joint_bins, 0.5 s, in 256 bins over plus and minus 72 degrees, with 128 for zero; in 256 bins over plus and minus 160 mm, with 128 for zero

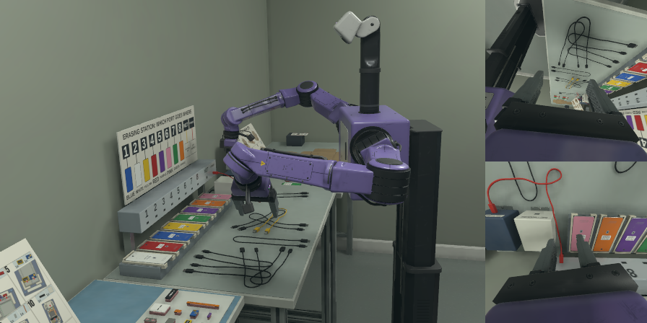R joints 129 56 35 83 -45 -81 36, 563 -434 173, 10 0 -100, -1 100 -1, 40. L joints 153 89 33 110 -17 -109 -45, 397 329 241, -12 -56 -82, 98 -21 0, 84. Torso joints 836. Base. Camera 315 1574 691, 9 -97 -24, -100 -8 -5

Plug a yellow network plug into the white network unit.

129 127 132 163 116 134 119 108 128 129 128 129 128 127 129 228 127 128 128 128
